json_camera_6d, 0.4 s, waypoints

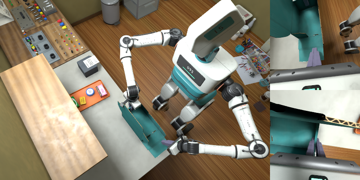R -24 126 1377, -4 46 89, -60 -72 34, 8. L 186 337 1277, -48 11 87, 75 -46 47, 0. Base. Camera 2120, 4 -46 -89
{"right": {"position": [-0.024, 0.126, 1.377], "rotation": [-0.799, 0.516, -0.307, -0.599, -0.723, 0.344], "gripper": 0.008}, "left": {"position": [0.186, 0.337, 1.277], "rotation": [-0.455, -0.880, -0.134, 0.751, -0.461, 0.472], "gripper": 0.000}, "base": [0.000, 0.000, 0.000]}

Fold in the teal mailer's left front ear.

{"right": {"position": [-0.024, 0.126, 1.377], "rotation": [-0.800, 0.516, -0.307, -0.599, -0.724, 0.343], "gripper": 0.000}, "left": {"position": [0.231, 0.310, 1.294], "rotation": [-0.477, -0.868, -0.137, 0.781, -0.490, 0.387], "gripper": 0.000}, "base": [0.000, 0.000, 0.000]}
